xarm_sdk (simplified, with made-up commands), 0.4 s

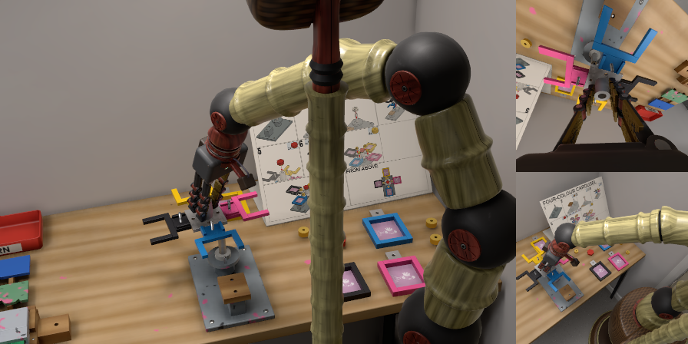R 451 348 187, 33 23 -91, -58 82 0, 29. Camera -799 341 1059, 84 -7 -54, -11 -99 -5
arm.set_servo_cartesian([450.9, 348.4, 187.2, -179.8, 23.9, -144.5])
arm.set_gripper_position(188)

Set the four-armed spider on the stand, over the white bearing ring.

arm.set_servo_cartesian([442.9, 321.0, 172.4, -179.8, 24.4, -150.6])
arm.set_gripper_position(130)
